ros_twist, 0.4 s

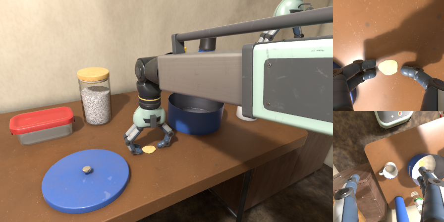R 597 -224 266, 0 0 -100, 25 97 0, 126, tips 0 -75 146, 12 74 147, -12 74 147. L 650 195 0, 0 0 -100, -17 -99 0, 47, tips 0 33 129, 12 -32 130, -12 -32 130. Camera 163 433 412, 76 -46 -46, -50 -87 4

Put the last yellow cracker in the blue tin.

right_twist: {linear: {x: 0.001, y: 0.000, z: 0.000}, angular: {x: 0.00, y: 0.00, z: 0.00}}
right_gripper: {position: 0.126}
right_thumb: {thumb_x: 0.000, thumb_y: 0.000, thumb_z: 0.000}
right_index: {index_x: 0.000, index_y: 0.000, index_z: 0.000}
right_middle: {middle_x: 0.000, middle_y: 0.000, middle_z: 0.000}
left_twist: {linear: {x: 0.000, y: 0.000, z: 0.000}, angular: {x: 0.00, y: 0.00, z: 0.00}}
left_gripper: {position: 0.039}
left_thumb: {thumb_x: 0.000, thumb_y: -0.010, thumb_z: 0.000}
left_index: {index_x: 0.000, index_y: 0.013, index_z: -0.001}
left_middle: {middle_x: 0.000, middle_y: 0.014, middle_z: -0.001}
